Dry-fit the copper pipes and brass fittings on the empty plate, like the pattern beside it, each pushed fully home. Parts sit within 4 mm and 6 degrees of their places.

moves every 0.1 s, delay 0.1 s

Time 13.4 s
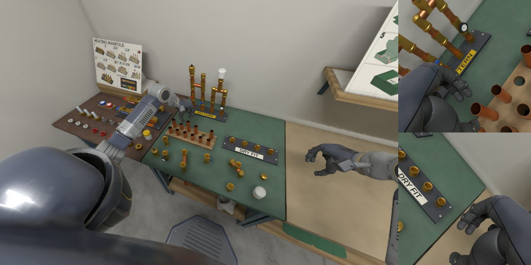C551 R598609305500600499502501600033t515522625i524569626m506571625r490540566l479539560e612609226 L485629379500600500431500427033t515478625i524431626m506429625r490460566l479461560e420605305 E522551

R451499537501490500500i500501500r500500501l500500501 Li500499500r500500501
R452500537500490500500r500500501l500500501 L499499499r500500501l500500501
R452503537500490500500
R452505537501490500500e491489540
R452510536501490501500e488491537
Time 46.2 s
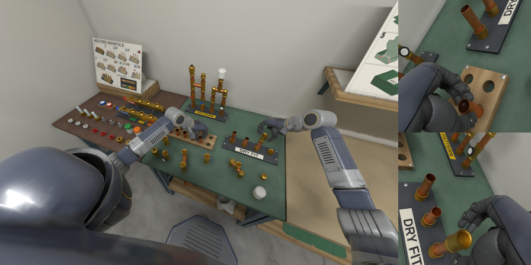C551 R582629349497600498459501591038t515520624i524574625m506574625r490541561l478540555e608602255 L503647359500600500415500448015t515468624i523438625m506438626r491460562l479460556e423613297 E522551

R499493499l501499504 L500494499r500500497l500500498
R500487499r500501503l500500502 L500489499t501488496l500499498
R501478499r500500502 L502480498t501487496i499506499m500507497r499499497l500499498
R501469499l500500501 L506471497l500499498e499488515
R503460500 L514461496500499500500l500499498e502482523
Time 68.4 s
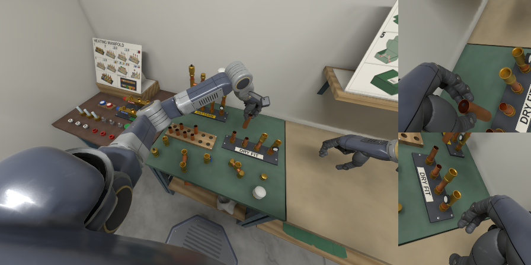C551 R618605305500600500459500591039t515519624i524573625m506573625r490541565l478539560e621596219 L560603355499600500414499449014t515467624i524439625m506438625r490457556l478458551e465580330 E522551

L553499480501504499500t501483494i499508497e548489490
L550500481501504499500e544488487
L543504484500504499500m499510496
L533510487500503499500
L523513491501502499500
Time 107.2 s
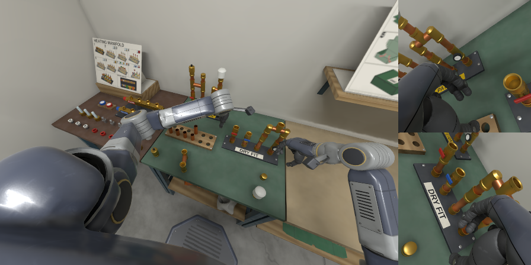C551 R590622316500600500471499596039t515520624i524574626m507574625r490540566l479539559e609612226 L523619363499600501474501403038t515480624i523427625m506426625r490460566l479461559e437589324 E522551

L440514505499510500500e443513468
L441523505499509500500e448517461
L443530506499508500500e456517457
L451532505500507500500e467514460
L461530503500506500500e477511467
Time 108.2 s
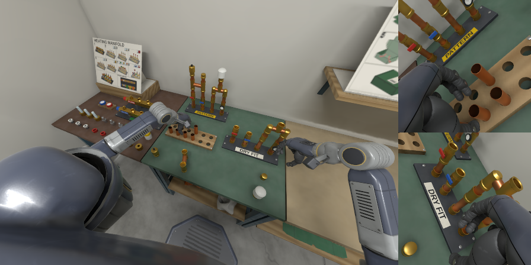C551 R590622316500600500471500596039t515520624i524574626m507574625r490540566l479539559e609612227 L481639367500600500453500412038t515480624i523427625m506426625r490460566l479461559e407600295 E522551

L500499499
L500500499t500497500i500503500m500504500
L500501499t500496500m500502500
L500504499t500498500m500503500
L500508499t500495499i500503499m500503499
L500511499t501489498i500506499m500506498r500500497l500500498
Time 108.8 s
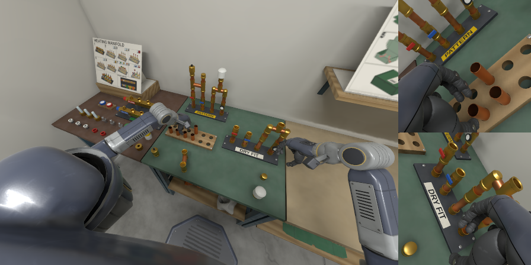C551 R590622316500600500471500596039t515520624i524574626m507574625r490540566l479539559e609612227 L481641367500600500453500412032t515477624i523430625m506429625r490460566l479461559e408600295 E522551

L500512499t500499500i500502500m500501500r499500500l500501500
L500511498t500503501i500498501m500498501r500500501
L500508499m500497501l500500501
L499505499
L499502499
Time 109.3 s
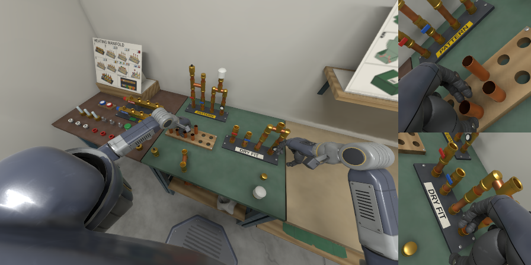C551 R590622316500600500471500596039t515520624i524574626m507574625r490540566l479539559e609612227 L481647367500600500453500412030t515476624i523430626m506430625r490460566l479461559e409603293 E522551

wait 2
Lt500495500i500505500m500504500
Lt500494500i500506500m500511500
Li500506500
Lt500495500i500507500m500505500
Lt500501500i500503500
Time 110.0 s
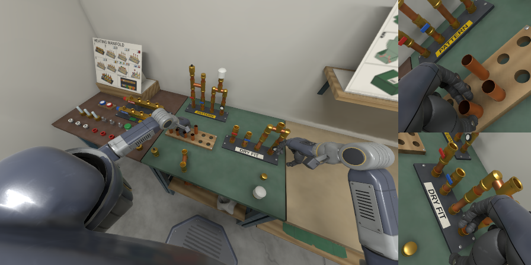C551 R590622316500600500471500596039t515520624i524574626m507574625r490540566l479539559e609612227 L481647367500600500453500412019t515471624i523436626m506439626r490460566l479461559e409603293 E522551

Lt500494498i500503498m500503498r500500499
Lt501488496i499504497m499506497r500500497l500500497
Lt501486496i499505498m499507497l501500497
L500499499r500500497
L500495499r500500497l501499498
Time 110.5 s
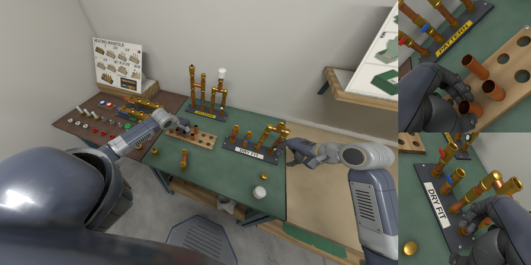C551 R590622316500600500471500596039t515520624i524574626m507574625r490540566l479539559e609612227 L481647367500600500453500412015t516469624i523438625m506439625r490460564l479461557e409603293 E522551

L500489499t500489497r500500497l501499498
L502480499500501500500r500500497l500500498
L506471499r500500497l500500498e498485514
L515461497500503500500e501480522
L524454496500504500500r500499497l500499498e507477529
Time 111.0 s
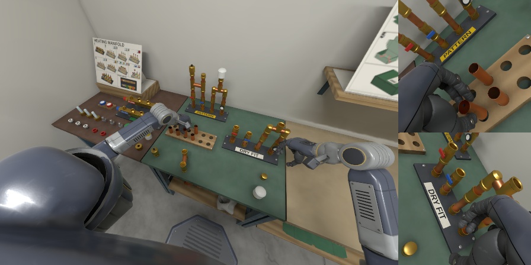C551 R590622316500600500471500596039t515520624i524574626m507574625r490540566l479539559e609612227 L483637367500600500452500412015t515469624i523439625m506439625r490460559l479460554e408597299 E522551

L536452496500506500500e516475536
L546455495500508500500e525474540
L553462494500509500500r499499499l500499499e532475540
L557470493500509500500e539478537
L559480493500510500500e543483531
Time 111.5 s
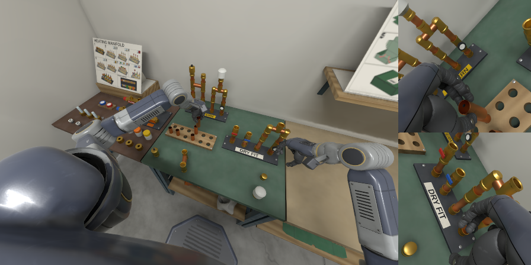C551 R590622316500600500471500596039t515520624i524574626m507574625r490540566l479539559e609612226 L507613365500600500440500420015t515469624i523439625m506439625r490459557l478459552e423584320 E522551

L559488493500510499500t500489497r500499499e545487525
L558494493500510499500e545490520
L555498493500509499500t500487496i499506498m500508497r500499499l500500499e545492515
L547499494501508499500t500485495i499507498e539494510
L537500495501506500500t500483494i499508497m500509496
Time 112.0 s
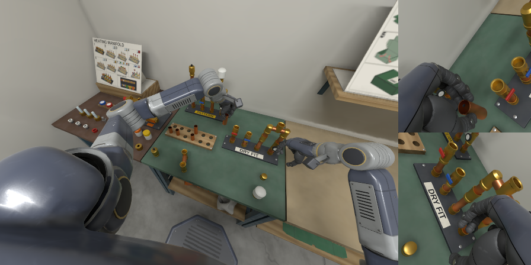C551 R590622316500600500471500596039t515520624i524574626m507574625r490540566l479539559e609612226 L536609362500600499427499431015t515469624i523439625m506439625r490458556l478458551e442578329 E522551

L524500497500504500500
L513499498500503499500t500489497i499505499m500507498r500499500
L505499499m500507497
hold
hold
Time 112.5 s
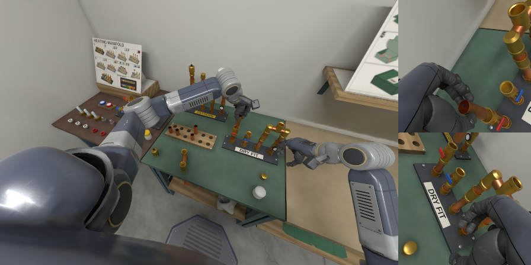C551 R590622316500600500471499596039t515520624i524574626m507574625r490540566l479539559e609612226 L549609361500600500422500437014t515469624i523439625m506439625r490457556l478458551e453577331 E522551

hold
hold
L498500499
L497500500
hold
L499499499
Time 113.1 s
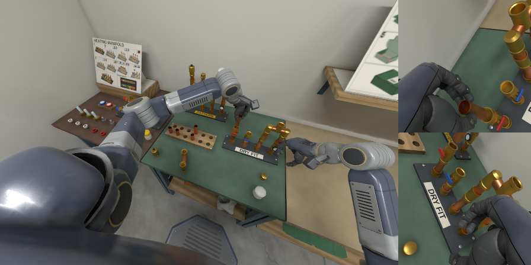C551 R590622316500600500471499596039t515520624i524574626m507574625r490540566l479539559e609612226 L548609362500600500422500437014t515469624i523439625m506439625r490457556l478458551e453577331 E522551

hold
hold
L499500499
L499502499
L500504499
L500504499
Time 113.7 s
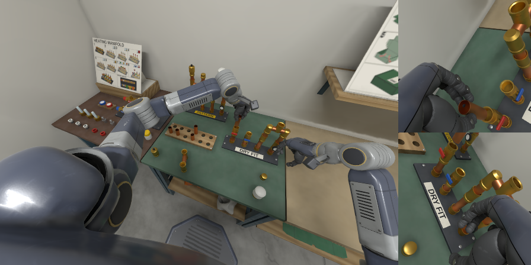C551 R590622316500600500471499596039t515520624i524574626m507574625r490540566l479539559e609612226 L549610362500600500422500437014t515469624i523439625m506439625r490457556l478458551e453578331 E522551

L500503498499500499500
L499504498
L499504499
L499504499
L499505499
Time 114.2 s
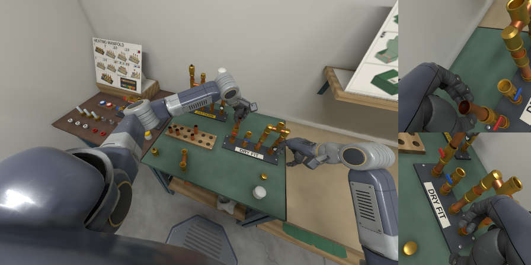C551 R590622316500600500471499596039t515520624i524574626m507574625r490540566l479539559e609612226 L549613361501600499422500437014t515469624i523439625m506439625r490457556l478458551e452580331 E522551

L499505499
L499505500
L499505500
L499505499
L499505499
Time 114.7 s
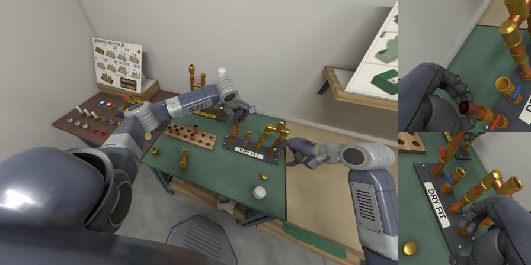C551 R590622316500600500471499596039t515520624i524574626m507574625r490540566l479539559e609612226 L549616361501600499422500437014t515469624i523439625m506439625r490457556l478458551e452582330 E522551

L499505499
L499505499e500499500
L499503499
L499501499
hold
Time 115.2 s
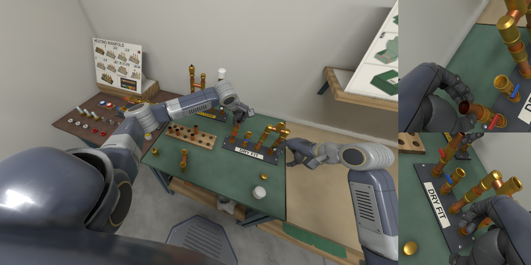C551 R590622316500600500471499596039t515520624i524574626m507574625r490540566l479539559e609612226 L549618361501600499422500437014t515469624i523439625m506439625r490457556l478458551e452582330 E522551

Lt501486496m500508497
Lt501484495i499506498
Rt500501500i500498500m500499500 Lt501492498i500503499m500504498
Rt500508499i499495499m500496499r500500499l500500499 L499500499t500501500i500501500m499500500
Rt500502500i500498500m500499500r500500501l500500501 Lt500502500i500498500m500499500
Rt500509499i500495499m500496499r500500499l500500499 L499499499t500503500i500497500m500497500
Rt499499500i501500500m500499500r500500501l500500501 L499497499t500503500i500496500m500496500
Rt500504500i500497500m500497500r500500499l500500499 L499494499t500506500i500493500m500492500r500501502l500501501
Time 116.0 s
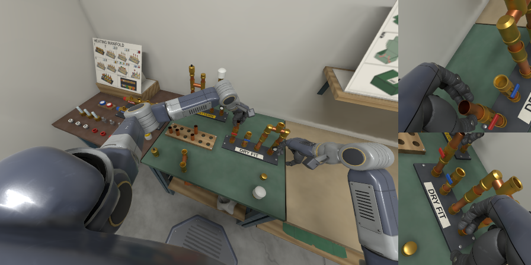C551 R590623316500600500471500596029t516526624i524569625m507571625r490540565l479539559e609612226 L549618361501600499422500437019t515472624i524437625m506437625r490457556l478458551e452582330 E522551

R497497500t500497501i500501501m500500501r500500501l500500501 L499488499t500504500r500502505l501502505
R493494503 L499482499r500501504l500501504
R486493508i500501500 L495479500i500498500r500502506l501502504
R477493514e506491521 L489478501500501500500r500501505l501501504
R467495520e504490528 L478481504l501501504
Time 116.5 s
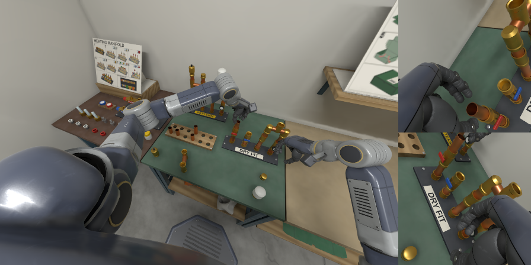C551 R587621318500600500472500596030t515525624i524570626m507570625r490540566l478539560e610611229 L548611362501600499422500437030t515476624i524431625m506430625r490458561l478460555e452579331 E522551

R458497525t500499500 L467487506500502500500
R453499529 L457492508500503500500r500500502e468500494
R450500531 L449497509500504500500l500500501e460504489
R450499531 L445499510500504500500e459507485
R450499531 L443500511500504500500e461509482
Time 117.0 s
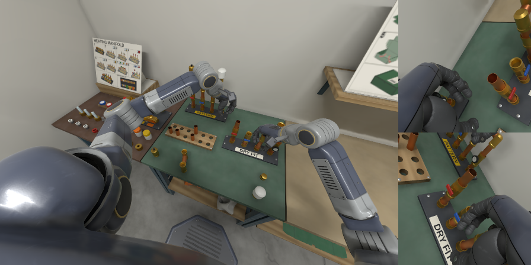C551 R561620334500600500471500596031t515524624i524570625m507570625r490540566l478539560e606604254 L526605366501600499419500441031t515476624i524430625m506430625r490459566l479461559e431579325 E522551

R451500531 L443500511500504501500e465508481
R451501530 L443500510500504501500e468507480
R451502530 L444499510500504500500e471506479
R451506530500500500500 L443499510500504500500e475504480
R452511531 L444499510500504501500e479503482
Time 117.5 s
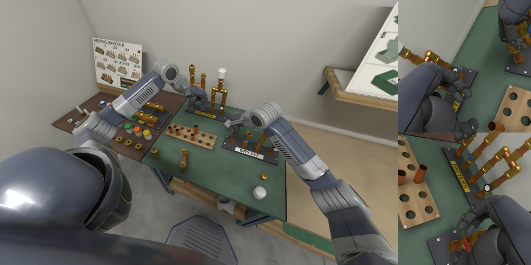C551 R534621351500600500471500596031t515524624i524570625m507570625r490540566l478539560e591597276 L494605371501600500415501448031t515476624i524430625m506430625r490459566l479461559e413583313 E522551

R452515531 L446500510500503501500e482502484
R453517530 L453500508500503501500e486500487
R455519529 L462499506500503501500e490498491
R460519526 L472499504500502500500e494499494
R467516522 L482499503501501500500e497499497
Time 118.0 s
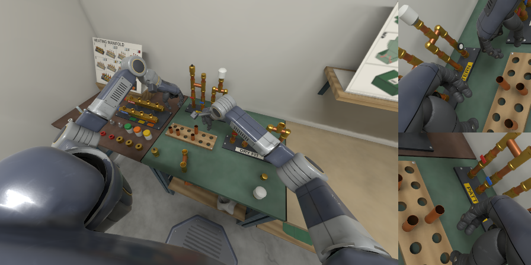C551 R507630368500600499471501596031t515524624i524570625m507570625r490540566l478539560e567590288 L468605376500600500412500453031t515476624i524430625m506430625r490459566l479461559e406584306 E522551

R477511515 L492499501
R487507509 L498499499
R494504504
hold
R501499499501500500500
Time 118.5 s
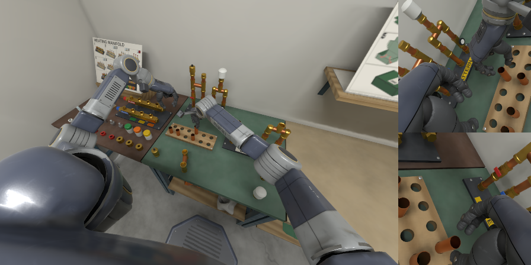C551 R496635374500600499471501596031t515524624i524570625m507570625r490540566l478539560e557587290 L464605377500600500411500454031t515476624i524430625m506430625r490459566l479461559e406584305 E522551

hold
L500499499
hold
hold
R502499499 L502498498
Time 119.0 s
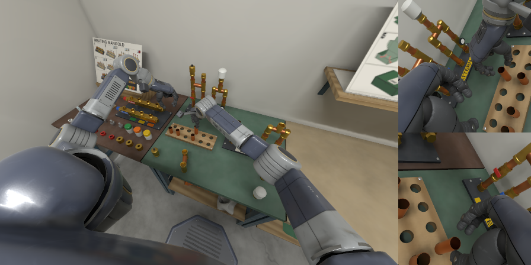C551 R497635374500600500471500596031t515524624i524570625m507570625r490540566l478539560e557587290 L464605377500600500411500454031t515476624i524430625m506430625r490459566l479461559e406584305 E522551

hold
R502499498
hold
hold
R500501499
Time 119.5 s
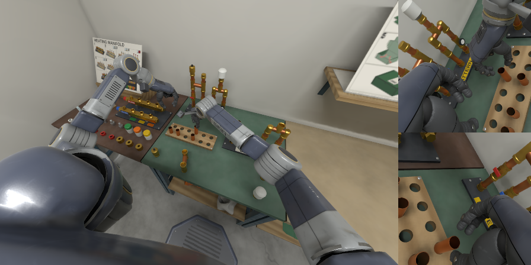C551 R497635374500600500471500596031t515524624i524570625m507570625r490540566l478539560e558587290 L464605377500600500411500454031t515476624i524430625m506430625r490459566l479461559e406584305 E522551

R500503499
R500507498
R501511498
R501512499
R500511499
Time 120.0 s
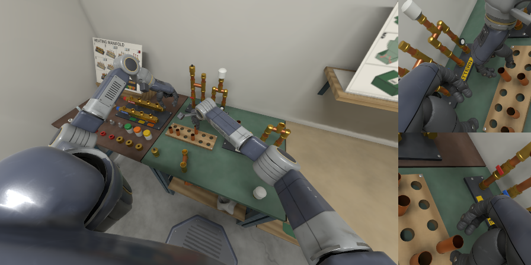C551 R497639374500600500471500596031t515524624i524570625m507570625r490540566l478539560e557589289 L464605377500600500411500454031t515476624i524430625m506430625r490459566l479461559e406584305 E522551

R500508498
R501505498
hold
L501499498
hold
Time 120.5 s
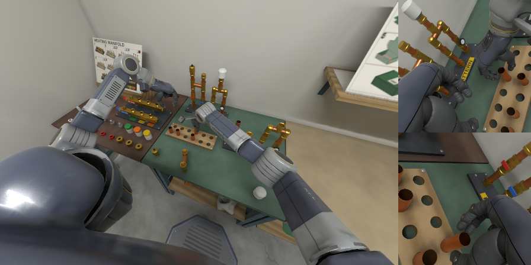C551 R497642374500600500471500596031t515524624i524570625m507570625r490540566l478539560e556590289 L464605377500600500411500454031t515476624i524430625m506430625r490459566l479461559e406584305 E522551

hold
Rt500505500i500495500m500495500
Rt500511500m500489500
Rt500505500i500494500m500494500
Rt500505500i500494500m500494500
Rt500501500i500497500m500499500
Rt500508498i499497499m499495498r500500499l501500499
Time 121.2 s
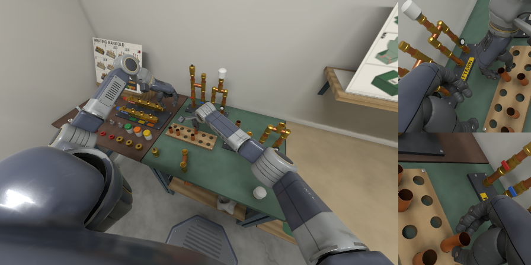C551 R497642374500600500471500596017t515530625i524563626m507562626r490540566l478539560e556590289 L464605377500600500411500454031t515476624i524430625m506430625r490459566l479461559e406584305 E522551

Rt501516495i499495498m499493497r500500497l501500497
Rt502519493i499493497m499491496
Rt502517494r500500497l501500497
R500495498t501518494i498491497m500490496r500500497l501500497
R500490498m500489495r500500497
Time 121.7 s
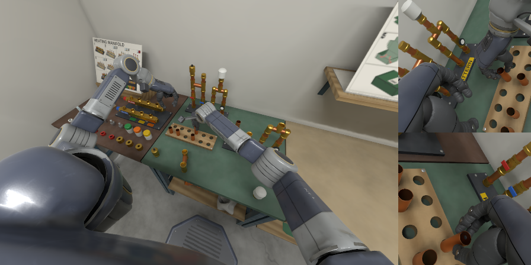C551 R497642374500600500471500596014t516533624i524562625m506562625r490540563l479539557e556590289 L464605377500600500411500454031t515476624i524430625m506430625r490459566l479461559e406584305 E522551

R502481498t501518494r500500497l500500498
R505472498r500500497l500500498 L501499498500501500500
R512463496 L502499494500502500500
R520457492500501500500r500501497l500501498e522487504 L504500488500503499500
R530453489500502500500 L507502479501505498500
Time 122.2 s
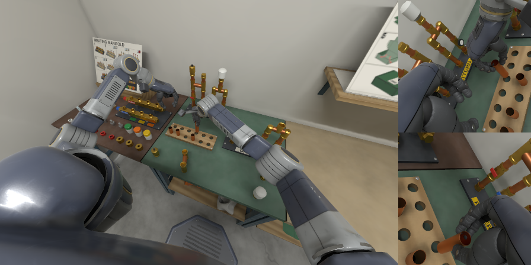C551 R501628373500600500472500596014t516533624i523562625m506561625r491540559l479539553e563586290 L465605375501600500410501455031t515476624i524430625m506430625r490459566l479461559e406585304 E522551

R538453487499502500500 L511505469501508498500
R543454486499502500500 L514513459501511497500
R546458485500502500500t500518494r499501499l500501499 L516522452502513496500e497529472
R550463484500503500500 L517530449501513495500e500533467
R552468483499503500500 L517535450500513495500e505535465
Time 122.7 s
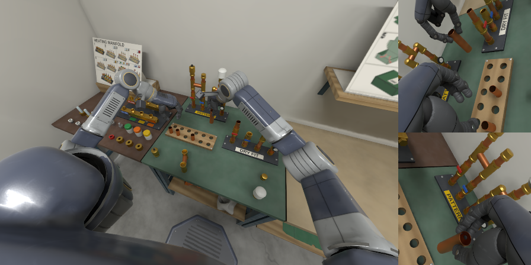C551 R523604367500600501476499597014t515533624i523562625m506561625r490541557l479541552e582582288 L472613355507600503404507473031t515476624i524430625m506430625r490459566l479461559e404599290 E522551

R554476483499503500500 L517538452500513495500e509535463
R554484483499503500500m500490496r500502499l500501500e533499482 L516539454500513496500e512533462
R552494483499503500500e531504479 L514535460500511496500e513526466
R550503484500503500500e527510477 L511528467500509497500
R542513486500502500500 L507519477500507498500
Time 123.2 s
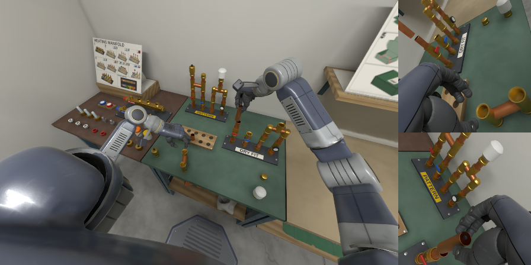C551 R552595359500600500482500598014t515533624i523562625m506561625r490543556l478542551e600583278 L481634331516599501401516496031t515476624i524430625m506430625r490459566l479461559e410615271 E522551

R533521489500502499500 L504511486500504499500
R522525493 L502505493
R513525496
R505519497 L500500499
R501512498
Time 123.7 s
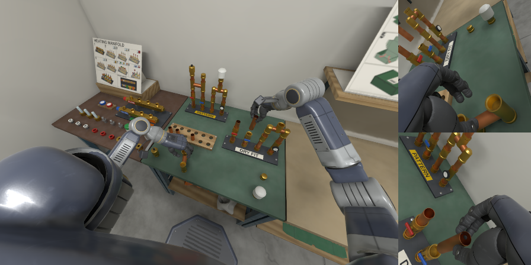C551 R566607355500600500484500599014t515533624i523562625m506561625r490543556l478542551e604593269 L483638326517598500402517501031t515476624i524430625m506430625r490459566l479461559e412617267 E522551

R500505499500500500500
hold
hold
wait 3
R499499499
hold
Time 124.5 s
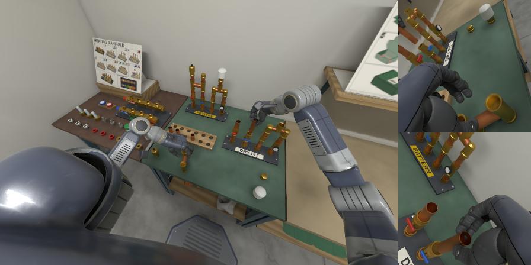C551 R566609355500600500484500599014t515533624i523562625m506561625r490543556l478542551e604593268 L483638326517598500402517501031t515476624i524430625m506430625r490459566l479461559e412617267 E522551

hold
hold
L500501499
R500500498t500517495i499492498 L500503499
R500501498 L500505499500501500500
R500501499 L499505499
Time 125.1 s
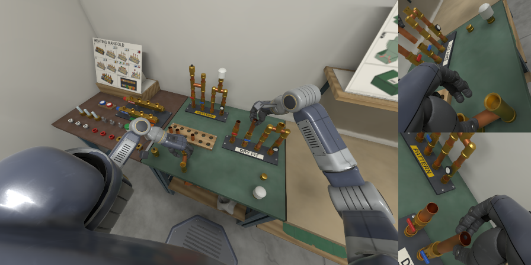C551 R566609355500600500484500599014t515533624i524562625m506561625r490543556l478542551e604593268 L483639326517598500402517501031t515476624i524430625m506430625r490459566l479461559e412617267 E522551

R500501499 L500505499
R500501499t500515495i499494498 L500505499
R501501498501500501500t500514495m500491496 L500505499
R501501498t500513496i499495498 L500505499
R500501499m500492497 L500505499
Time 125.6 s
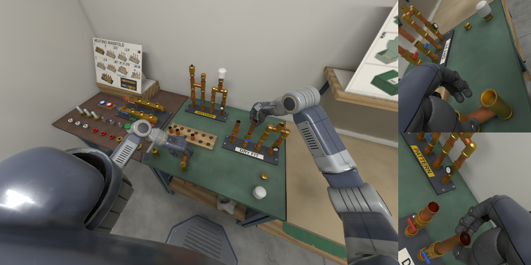C551 R566611355500600501484499599014t515532624i524561625m507561625r490543556l478542551e604595267 L483643326517599500402517502031t515476624i524430625m506430625r490459566l479461559e413618266 E522551

R500501499 L500505499
R500501499t500514495m499491496 L500505499
R500501499 L500505499
R500501499 L500505499
R501501498t501516495i499493498m500490496 L500505498
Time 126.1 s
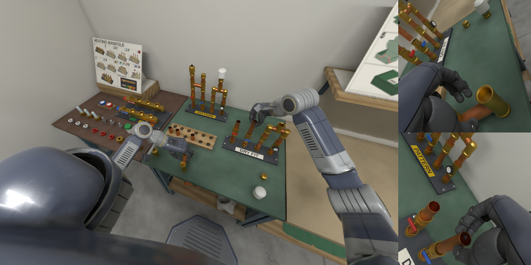C551 R566612355500600501484499599014t515532624i524562625m506561625r490543556l478542551e603595267 L483646327517598500402517502031t515476624i524430625m506430625r490459566l479461559e414619265 E522551

R501502498t501518494i499492498m500489496 L500505498
R500504499501500500500t501519494 L500505499
R500505499t501518494m499489495 L500505499
R500505499t501517494 L500505499
R500504499t501515495i498494498m499490496 L500505499
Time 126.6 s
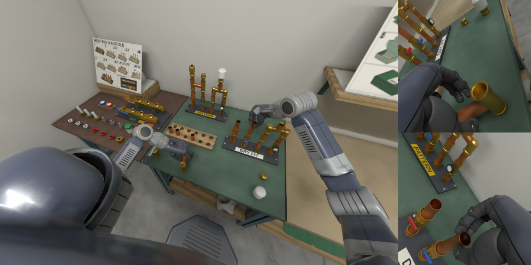C551 R566614355500600501484498599014t515533624i524561625m506561625r490543556l478542551e603597266 L483649326517598500402517502031t515476624i524430625m506430625r490459566l479461559e415620264 E522551

R500505499m500491496e502499499 L500505499
R500505498 L500504499
R500505498
R500505499
R500505499
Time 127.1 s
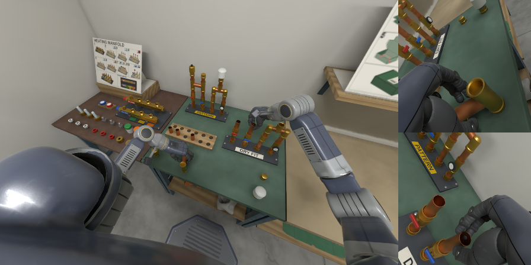C551 R566617355500600501484499599014t515532624i524562625m506561626r490543556l478542551e604598265 L483651326517598500402517502031t515476624i524430625m506430625r490459566l479461559e415620263 E522551

R500504499
hold
hold
Rt501511497i499496498m500494497 Lt500496500i500505500m500505500
Rt500503499i500499499m500498499 Lt500489500i500512500m500512500
Rt500499500i500501500m500501500
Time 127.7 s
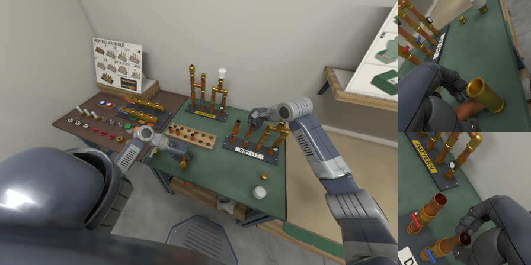C551 R566618355500600502484498599014t515532624i524562625m506561625r490543556l478542551e603598265 L483651327517598500402517502027t515474624i524432625m506432625r490459566l479461559e416620263 E522551

Rt500498500i500502500m500502500 Lt501498499i500501499m500500499
Rt500497500i500503500m500503500 Lt501492497i499501498m500500498r500500498l500499498
Rt500496500i500505500m500505500 Lt502484494i499504497m500504496r500500497l501500497
Rt500493500i500507500m500507500r500499502l500500503 Lt502483495i499507498m500507497l501499497
Rt500495500i500505500r500498506l501498505 Lt502483495i499509498m500508497r500500497l501499497
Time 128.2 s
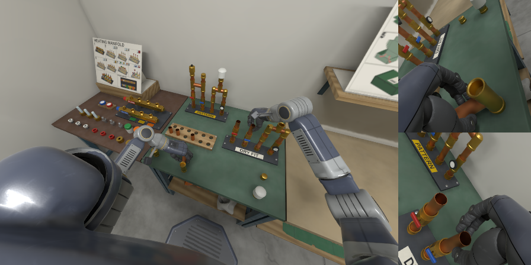C551 R566618355500600501484499599023t515528624i524566625m506566625r490543556l478542551e603598265 L483651326517599500402517502018t515469623i524436625m506436624r490459564l479461557e416620263 E522551

Rm500503500r500498504l500499503 Lt501484495r500500497
Rr500498506l501498505 Lt501484495i499510497m500509497l500500498
R500498499r500499505 Lr500500497l500500498
R500494499 L501495499l500500498
R500488498l500500502 L502489500500499500500
